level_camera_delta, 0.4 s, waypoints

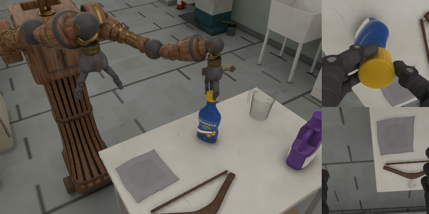R -229 555 775, 0 100 0, 87 0 50, 126, tips 0 -75 145, 23 74 147, 0 74 147, -23 74 147. L 230 756 1003, 6 99 -13, 4 -13 -99, 41, tips 0 32 144, 23 -6 146, 0 -27 146, -23 -23 147. Camera 1049, -1 64 77, 100 2 0

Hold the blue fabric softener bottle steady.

R499500499 L499506497513500504485t500472491i500508497m500519494r500518494
